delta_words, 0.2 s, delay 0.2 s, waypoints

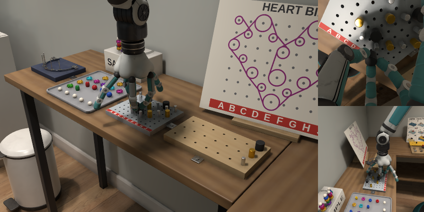R -68 416 799, 0 100 -1, 54 -1 -84, 17, tips 0 -16 147, 101 -33 138, 10 14 147, -10 14 147, -101 -33 138. Base. Camera 1280, 0 47 88, 100 1 0

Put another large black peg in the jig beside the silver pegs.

R left 14 down 14 away 7 cw 3 close 15t500504498i500500500m498497498r503496498l500500500
